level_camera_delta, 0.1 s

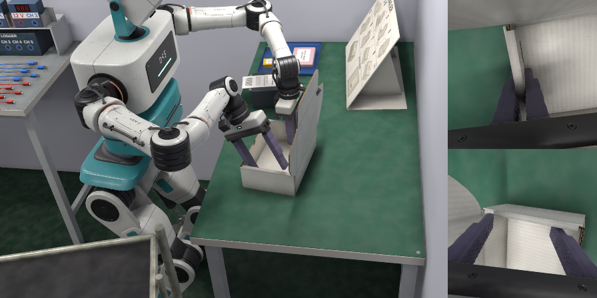R 4 1041 1230, 40 89 -24, -79 46 40, 90. L 84 1103 1430, 1 100 -1, -38 0 -92, 9. Base. Camera 1118, -7 61 79, 99 12 0

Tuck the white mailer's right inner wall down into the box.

R500508489505509498500 L500515501501501501491 B500500500
